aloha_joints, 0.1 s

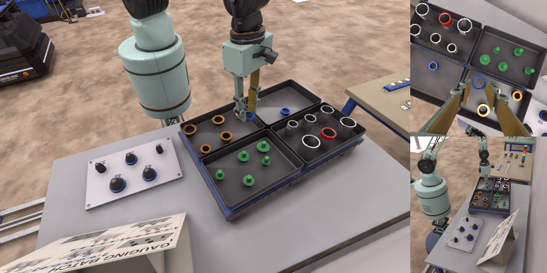R joints 66 32 141 0 1 3, 245 -478 200, 5 -10 -99, -93 -37 0, 43. Torso joints 223. Base. Camera -26 -916 666, 16 62 -77, 94 -33 -7
[1.148, 0.562, 2.457, -0.001, 0.010, 0.046, 0.24, 0.223, 0.000, 0.000, 0.000]

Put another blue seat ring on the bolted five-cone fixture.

[1.247, 0.567, 2.493, -0.108, -0.029, 0.107, 0.19, 0.223, 0.000, 0.000, 0.000]
